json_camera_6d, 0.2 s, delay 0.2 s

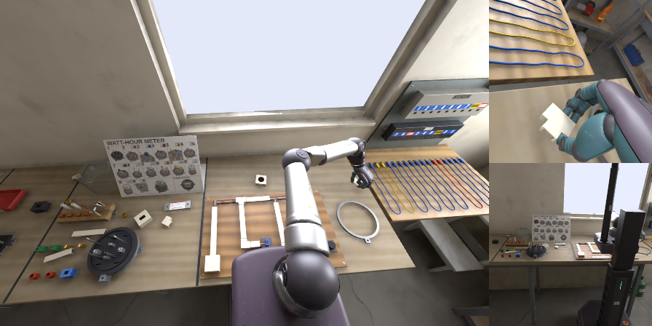R 580 104 912, -1 63 78, 76 51 -41, 23, tips 15 26 124, 24 66 125, 6 61 125, -10 40 63, -21 39 57. Base. Head -4 51. Camera 1674, 0 -63 -77
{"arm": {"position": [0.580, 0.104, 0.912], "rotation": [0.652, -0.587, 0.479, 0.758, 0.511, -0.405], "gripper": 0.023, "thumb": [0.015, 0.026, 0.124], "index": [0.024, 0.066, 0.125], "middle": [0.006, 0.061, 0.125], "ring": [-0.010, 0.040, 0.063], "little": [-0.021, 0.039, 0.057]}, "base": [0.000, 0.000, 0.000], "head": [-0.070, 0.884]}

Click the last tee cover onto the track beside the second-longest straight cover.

{"arm": {"position": [0.489, 0.096, 0.880], "rotation": [0.120, -0.774, 0.621, 0.992, 0.115, -0.048], "gripper": 0.008, "thumb": [0.016, 0.042, 0.120], "index": [0.022, 0.058, 0.123], "middle": [0.005, 0.052, 0.121], "ring": [-0.010, 0.040, 0.059], "little": [-0.020, 0.039, 0.054]}, "base": [0.000, 0.000, 0.000], "head": [-0.070, 0.884]}
